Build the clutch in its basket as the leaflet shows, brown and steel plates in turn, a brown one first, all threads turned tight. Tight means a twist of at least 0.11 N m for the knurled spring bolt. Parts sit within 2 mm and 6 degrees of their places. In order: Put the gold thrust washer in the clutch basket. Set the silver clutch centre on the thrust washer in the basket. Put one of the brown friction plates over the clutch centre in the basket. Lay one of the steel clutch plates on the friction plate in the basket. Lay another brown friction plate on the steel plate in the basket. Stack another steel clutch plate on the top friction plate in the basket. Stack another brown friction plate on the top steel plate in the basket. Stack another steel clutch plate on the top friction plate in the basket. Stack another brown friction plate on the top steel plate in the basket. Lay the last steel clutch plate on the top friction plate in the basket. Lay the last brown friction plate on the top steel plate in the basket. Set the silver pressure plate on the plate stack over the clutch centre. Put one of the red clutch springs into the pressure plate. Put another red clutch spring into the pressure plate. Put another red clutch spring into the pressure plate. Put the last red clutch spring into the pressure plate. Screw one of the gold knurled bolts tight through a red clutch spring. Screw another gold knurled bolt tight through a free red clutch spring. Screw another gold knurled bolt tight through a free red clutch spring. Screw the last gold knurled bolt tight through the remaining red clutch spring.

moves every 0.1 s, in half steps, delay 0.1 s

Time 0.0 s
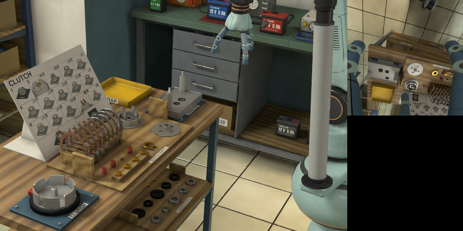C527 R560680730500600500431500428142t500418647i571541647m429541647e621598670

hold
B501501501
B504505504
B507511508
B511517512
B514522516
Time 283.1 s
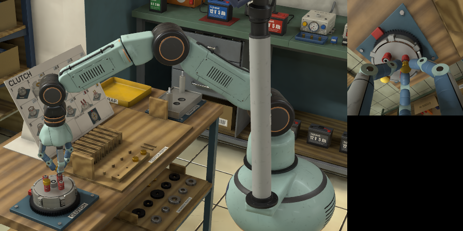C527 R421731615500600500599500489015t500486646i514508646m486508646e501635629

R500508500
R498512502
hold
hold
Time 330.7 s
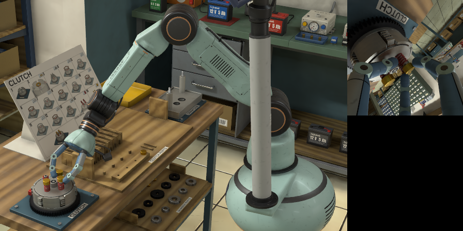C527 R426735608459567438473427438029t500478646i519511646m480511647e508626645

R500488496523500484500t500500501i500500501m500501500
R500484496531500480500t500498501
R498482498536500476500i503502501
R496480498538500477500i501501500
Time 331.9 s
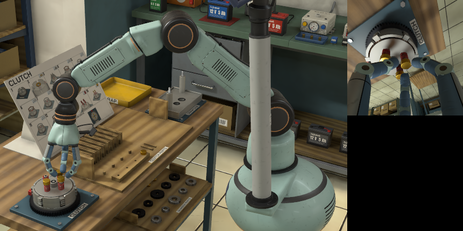C527 R425729607495598481517482403027t500479647i519511647m481510646e506629631

R498498494522438499500
R498498494522438499500
R498496494520446501500
R498498496514460501500
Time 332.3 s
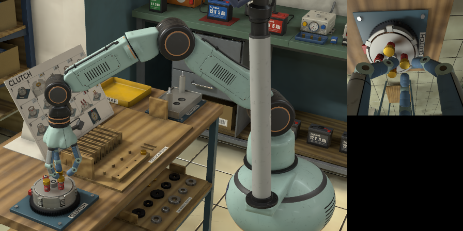C527 R425729606500600496558497419027t500479647i519511647m481510646e504632626

R500500498508476501500
R500500500504488500500
hold
hold
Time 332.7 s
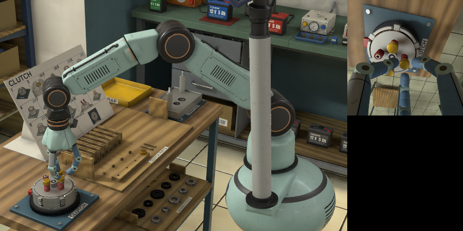C527 R425728606500600500568500426027t500479647i519511647m481510646e503632625

hold
R496508496
R494514494
R496518496
R500520498
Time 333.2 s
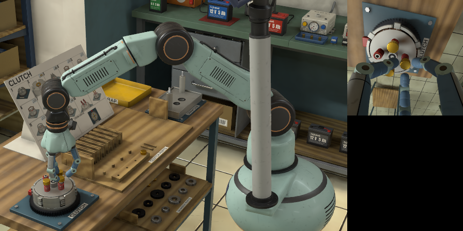C527 R424731605500600500568500426027t500479647i519511647m481510646e502634624

hold
R500504500
hold
R500500500t500505500i496497500m504498500
hold
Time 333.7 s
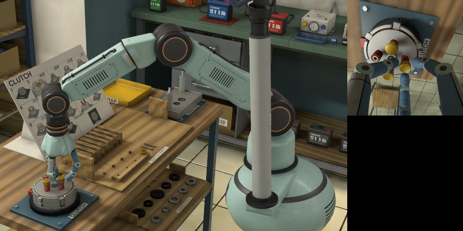C527 R424733605500600500568500426025t500480647i518511647m482510647e502634624

Rt500505500i496497500m504498500
Ri495497500m504498500
Rt500499500i499500500m504498500
Rt500502499i498499499m502499499
Rt500507497i492495496m507496496
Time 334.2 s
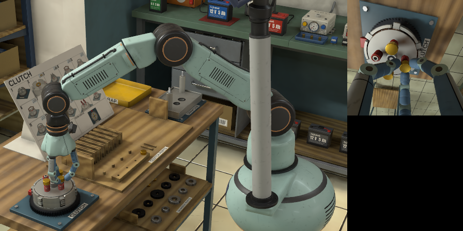C527 R424733605500600500568500426016t500484647i514508647m486508646e502634624

Rt500512495i487492493m511494493
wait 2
R500500500500546500500t500509496
R500502500500592500500
R500502500500610500500t500510495i487493493m511493494
R500502500500610500500t500511495i485492492m512492494
